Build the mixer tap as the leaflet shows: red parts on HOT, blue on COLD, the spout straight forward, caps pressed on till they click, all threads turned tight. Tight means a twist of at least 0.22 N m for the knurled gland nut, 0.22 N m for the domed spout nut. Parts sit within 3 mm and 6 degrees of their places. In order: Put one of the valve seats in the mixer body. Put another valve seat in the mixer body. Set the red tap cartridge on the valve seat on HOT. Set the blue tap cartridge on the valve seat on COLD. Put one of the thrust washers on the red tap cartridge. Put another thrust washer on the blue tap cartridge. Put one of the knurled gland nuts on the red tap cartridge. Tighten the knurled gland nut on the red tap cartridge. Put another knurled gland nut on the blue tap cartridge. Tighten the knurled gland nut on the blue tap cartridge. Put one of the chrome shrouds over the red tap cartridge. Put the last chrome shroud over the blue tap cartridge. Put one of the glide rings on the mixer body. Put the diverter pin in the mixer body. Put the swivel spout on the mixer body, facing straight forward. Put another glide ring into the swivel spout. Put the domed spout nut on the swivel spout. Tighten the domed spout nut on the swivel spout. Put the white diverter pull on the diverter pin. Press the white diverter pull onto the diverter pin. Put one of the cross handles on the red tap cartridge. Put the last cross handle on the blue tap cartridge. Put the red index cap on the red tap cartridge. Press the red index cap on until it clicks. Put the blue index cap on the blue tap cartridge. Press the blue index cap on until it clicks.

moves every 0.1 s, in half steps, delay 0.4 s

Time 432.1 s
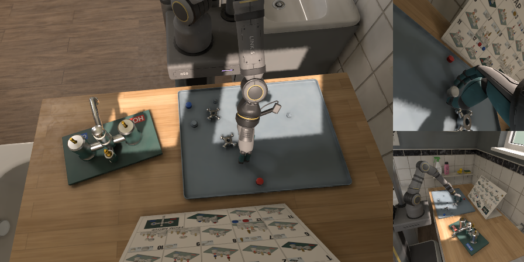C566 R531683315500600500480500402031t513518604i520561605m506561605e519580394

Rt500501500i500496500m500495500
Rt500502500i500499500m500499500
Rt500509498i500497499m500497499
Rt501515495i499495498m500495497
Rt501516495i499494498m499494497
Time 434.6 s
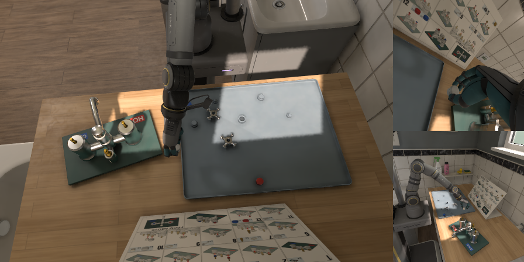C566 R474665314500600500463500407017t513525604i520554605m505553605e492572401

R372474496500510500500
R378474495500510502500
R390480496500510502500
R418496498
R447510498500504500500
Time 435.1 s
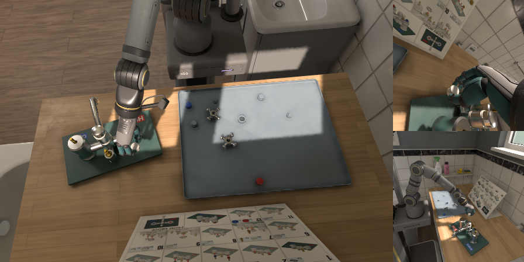C566 R446660313500600500455500411017t513525604i520554605m505553605e483573400

R474514498
hold
hold
hold
hold
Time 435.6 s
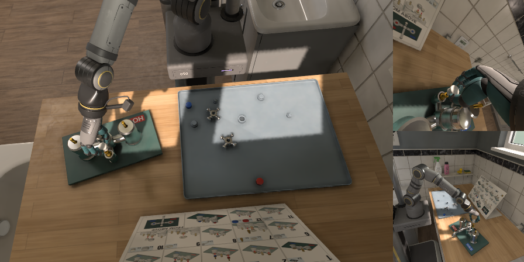C566 R429659313500600500451500413017t513525604i520554605m505553605e476576396

hold
R502500500i498491497
hold
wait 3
R500502498
R501504496
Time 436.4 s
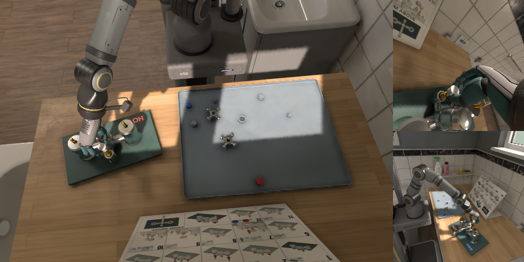C566 R429659313500600500451500413017t513525604i519554605m505553605e476576396

R500508498
R500510498
R500510500
R500510498
R500510500
R500510500t501515496
R500508500
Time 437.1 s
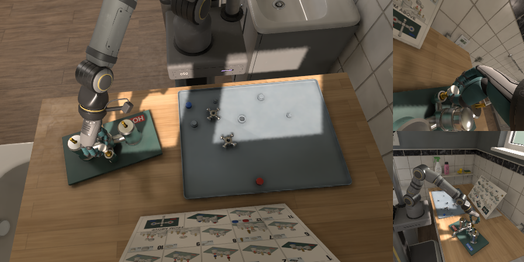C566 R429661313500600500451500413017t513525604i519554605m505553605e475577396

R500506500
R500506498
R500506500
R500506500
R500506500
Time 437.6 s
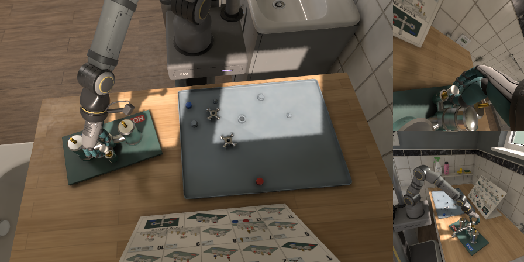C566 R429663313500600500451500413017t513524604i519554605m505553605e475577395

R500508498
R500500498
hold
R500500500
hold
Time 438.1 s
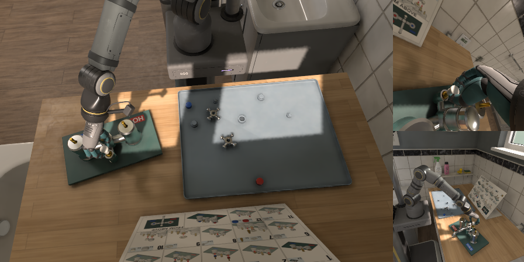C566 R429664313500600499451499413017t513524604i519554605m505553605e475577395

hold
hold
Rt501513496i499493498m500495498
Rt500506498i500497499m500498499
Rt500499500i500501500m500501500
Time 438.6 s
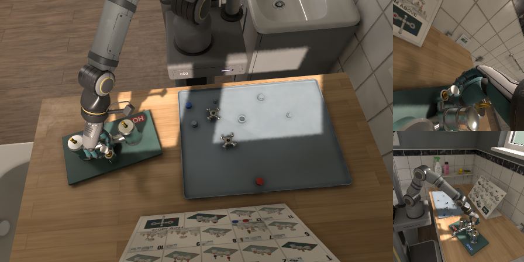C566 R429663313500600500451500413017t513524604i519554605m505553605e475577395

Rt500499500i500501500m500501500
Rt500498500i500502500m500502500
R500496498t500498500i500502500m500502500
R500492498t500497500i500504500m500504500
R500486500i500502500m500503500
R500484500m500503500
R498484498
R498486498i500501500
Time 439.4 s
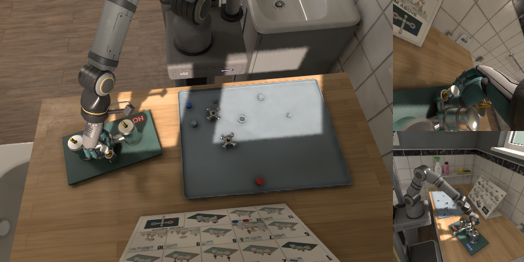C566 R429663313500600500451500413023t512521604i520557605m505556605e475577395

R500488498m501501500
hold
hold
hold
Rt500505500i500496500m500496500
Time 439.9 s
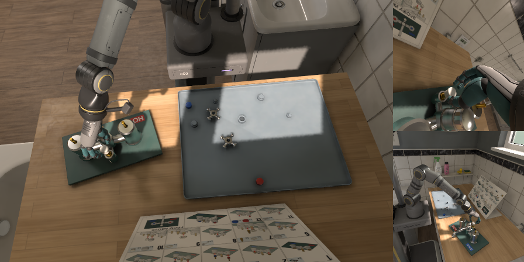C566 R429660313500600500451500413027t512519604i520559605m505559605e476576396

R498498500m500495500
Rt500505500i500496500
Rt500504500i500496500m500495500
Rt500504500i500496500m500495500
Rt500504500i500496500m500495500
Rt500504500i500496500m500495500
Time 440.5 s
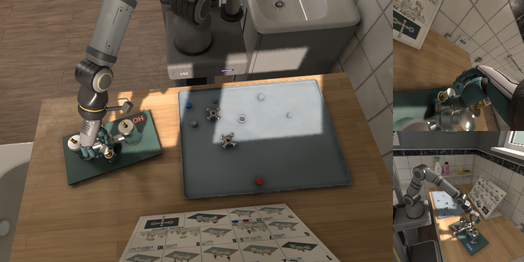C566 R429659313500600500451500413021t512523604i520556605m506556605e476576396

Rt500504500i500496500m500495500
Rt500504500i500495500m500495500
Rt500504500i500495500m500495500
Rt500505500i500495500m500495500
Rt500505500i500495500
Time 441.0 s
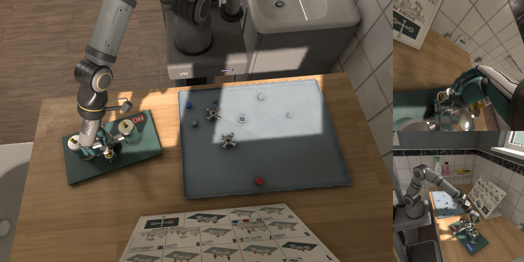C566 R429659313500600500451500413009t513529604i520551605m506549605e476576396

Rt500501500i500499500m500499500
Rt501506498i499496499m499496499
Rt501511496i499494498m499494497
Rt501514494i498493497m499492496
R500500498t500507498i499496499m500496498
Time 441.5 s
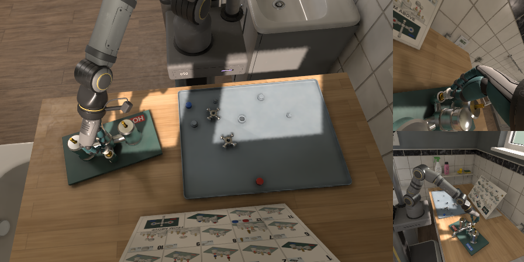C566 R429659313500600500451500413000t513534605i520544606m506543606e476576396

R500504498t500503499i500499499m500499499
R500510498
R500512500
R500512500
R500512500t500504499i499498500m500497499
R500516500t501509497i498495499m499495498
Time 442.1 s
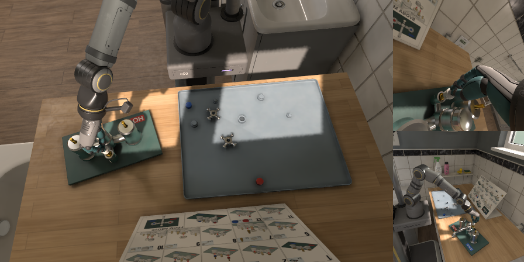C566 R429660312500600500451500413000t513536604i520543605m505542605e476576396

R500520500t501513495i498493498m499493497
R500526500m499494497
R500528500
R498502498500500500500t501511495i498495497m500496497
R498502500502500498500t500503498i499501499m500502499
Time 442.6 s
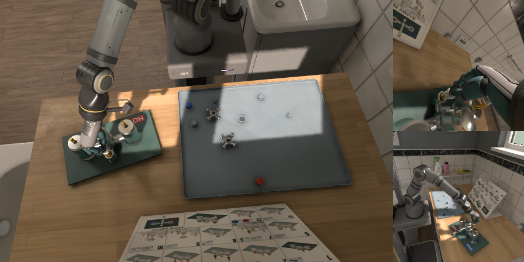C566 R429661312500600499451499413000t513537604i520542605m505541605e475577395

Rt500493500i501508500m501510500
Rt500488501i500511501m500513501
Ri500510500
R500500500t499490501
R500498500t499492501i500502500
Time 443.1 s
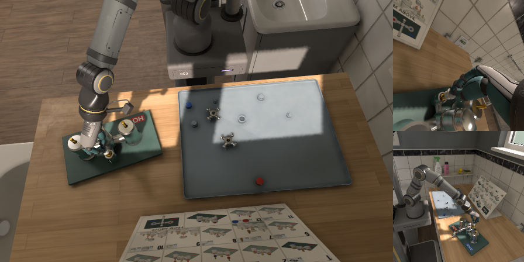C566 R429661312500600499451499413000t513537603i520544605m505543604e475577395

R500486502t499493501
R500474500t500497500
R500476500t500501500
R500486500502500500500
R500496500t500502500
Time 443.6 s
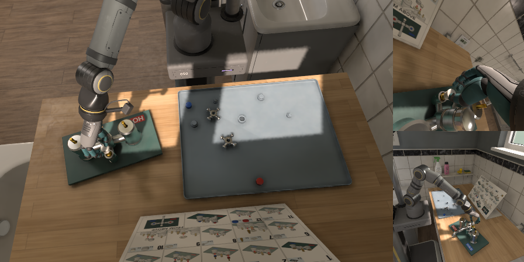C566 R429660312500600500451500413018t513523605i520554605m505554605e475577396

hold
hold
Ri500502500m500499500
Rt500492501i499510502m499493495
Rt500480502i498523502m499484480
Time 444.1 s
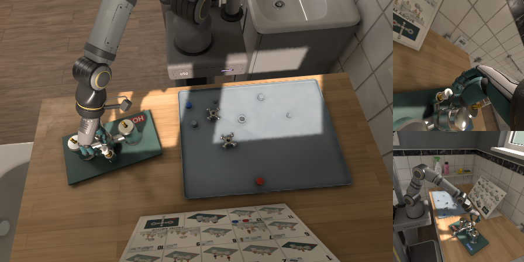C566 R429657313500600500451500413017t513524605i520554605m505554605e476576397

Rt500470500i495529499m500483466
Rt500472497i496525496m501491466
Ri495514496m501498480
Rm500499492
Rt500497499m500500496
hold
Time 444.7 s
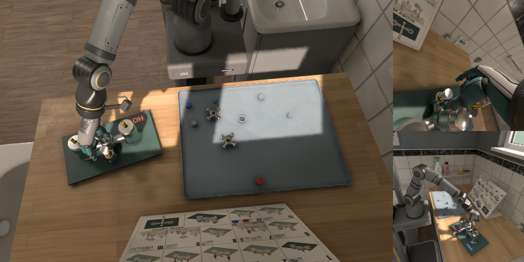C566 R429657313500600500451500413049t513498606i516583606m505536573e476576397

hold
hold
hold
hold
hold
R507480497500498500500t500510502i499489502
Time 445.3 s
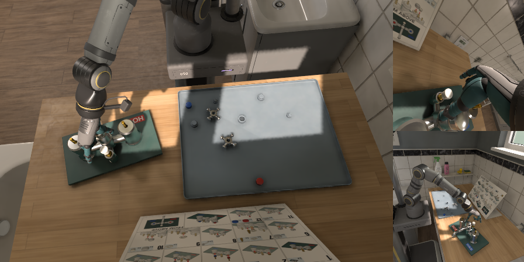C566 R429657313500600500451500413060t513490603i513589604m505536563e476576397

R521466497500496500500t500516502i499483502
R553474492500488500500t500515501i500484501
R587498487500482500500t500511500i500488500
R613520482500476500500t500508500i500489500
R623530481500476500500t500510500i500495500
R626534485500474500500t500504500i500495500
R627534490500474500500t500502500
R628534498500474500500t500503500
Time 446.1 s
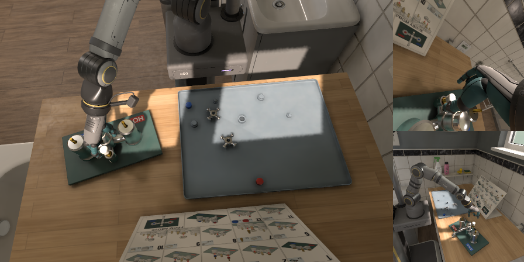C566 R440654311500600500458500409034t513507605i513569605m505536563e481574399

R627534508500474498500t500500499
R625534518500474498500t500504499i500495499m500500499
R623532528500474498500t500502500i500499500
R623530536500474500500t500505500i500496500
R621530544500474500500t500501500i500502500
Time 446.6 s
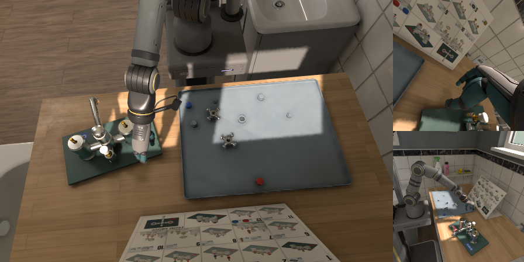C566 R468662308499600500476500403024t513513605i513563605m505536563e487573399

R620530548500474500500
R618530549500474498500
R614530548500476498500
R603528544500478498500
R578530534502482500500
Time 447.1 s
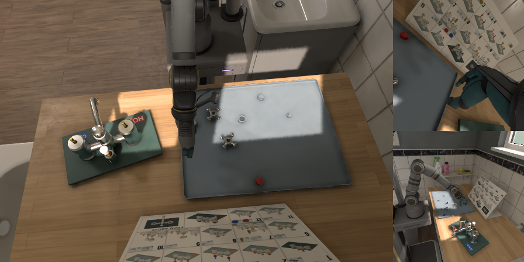C566 R496669315499600499497499400019t513517604i513561605m505536562e494571402

R549532521502486500500
R523524509
hold
R502504500
hold
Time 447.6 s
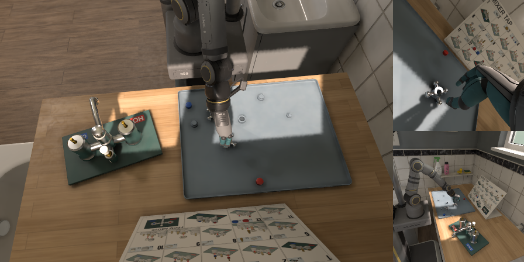C566 R517675324500600500512500401021t513516604i513563605m505536562e502572404

hold
R498506500500490500500
R498512500500482500500
R498518500500484500500
R500524500
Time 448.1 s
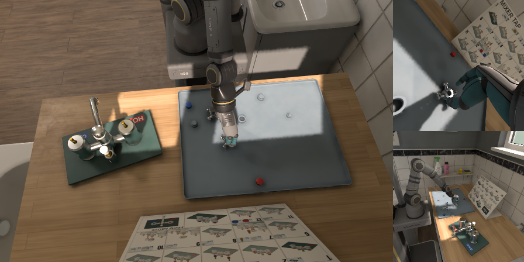C566 R520678326500600500516500401021t513516604i513563605m505536562e504572402

R502528500
R500526500
R498516500
hold
hold
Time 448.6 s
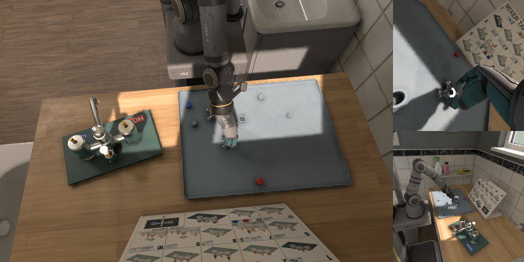C566 R520681326500600500524500403021t513516604i513563605m505536562e502573399

Rt500502500i500498500
Rt500505500i500496500
hold
Rt500504500i500496500
Rt500504500i500496500
Ri500496500
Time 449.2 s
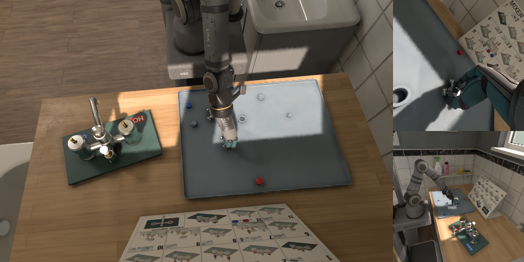C566 R520684326500600500524500403018t513518604i513561605m505536562e504575397

Rt500504500i500496500
Rt500499500i500499500
Rt500505499i501495499
Rt501511497i502489497m500500498
Rt501516495i502485495m500500497
hold
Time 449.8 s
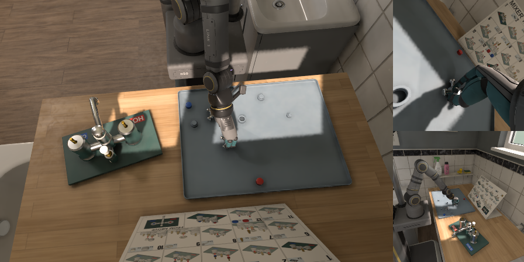C566 R520684326500600500524500403011t513523605i513556605m505536562e504574397

Rt501515495i502485495m500500497
hold
Rm500500497
hold
R498496498
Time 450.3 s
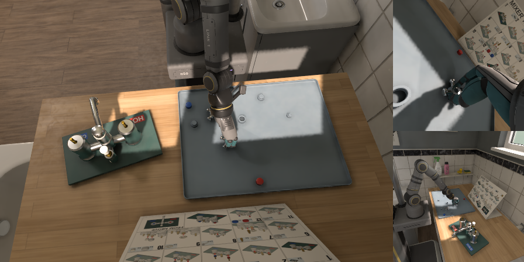C566 R520684326500600500524500403009t513525604i513555605m505536559e504575397

R495480497m500500497
R487462493500504500500
R465450484500510500500
R439448472500518500500
R415450458500524500500m500501499
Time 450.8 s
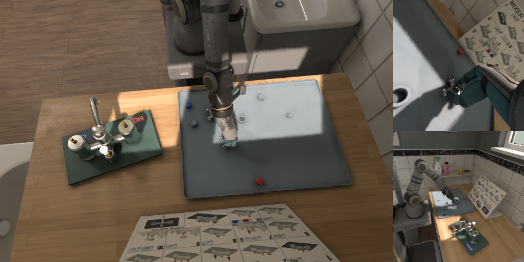C566 R520683325500600500524500403008t513525604i514555605m505536555e503574397

R400454451500526500500
R392456451500526500500
R388456452500526500500
R386454462500528500500
R383454474498528500500
